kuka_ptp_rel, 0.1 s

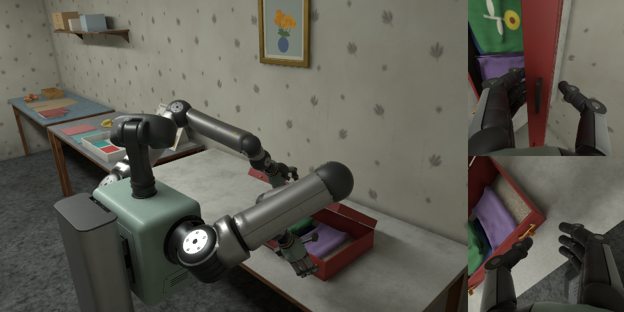R joints 120 30 -130 134 -68 -32 -38, 512 -200 122, 58 -12 -81, -59 -75 -31, 43, tips 0 -31 145, 23 29 147, 0 29 147, -23 29 147. L joints 128 8 -122 97 -58 -12 -4, 685 15 280, 72 -1 -69, 69 -4 72, 41, tips 0 30 145, 23 -29 147, 0 -28 146, -23 -29 146. Torso joints 689. Base. Camera -362 -874 949, 60 71 -36, 74 -66 -6

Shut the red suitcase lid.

R: PTP_REL {A1 -0.66, A2 -1.17, A3 -0.41, A4 0.05, A5 -0.20, A6 -1.97, A7 -1.39}
R: GRIP(42.7)
L: PTP_REL {A1 -0.37, A2 -0.10, A3 -0.23, A4 1.93, A5 -0.26, A6 -2.27, A7 1.70}
L: GRIP(41.0)
